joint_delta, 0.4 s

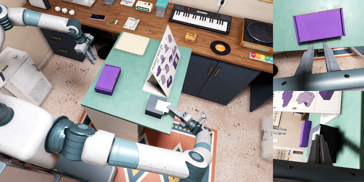R joints 34 81 -78 71 8 66 -50, 502 -541 83, 51 81 -27, -1 -31 -95, 0. L joints 103 22 -109 97 -75 62 -17, 610 10 206, 1 -24 -97, -100 -6 0, 26. Torso joints 723. Base. Camera -16 -484 1101, 48 15 -86, 32 -95 1

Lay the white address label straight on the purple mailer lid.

R499502503500510515504501 B500500500
